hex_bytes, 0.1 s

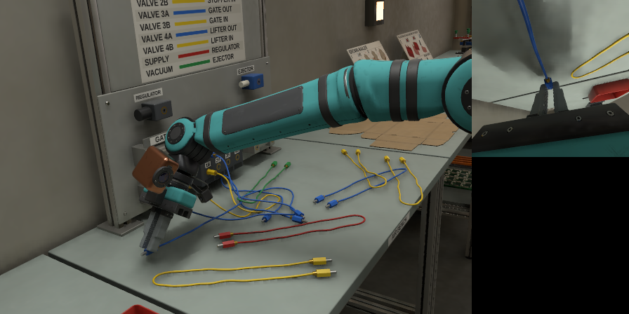R -203 432 796, -40 79 -46, 76 1 -65, 12. Camera 472, -2 31 95, 100 7 0

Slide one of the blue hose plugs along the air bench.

80D7FE82D800800800FFF
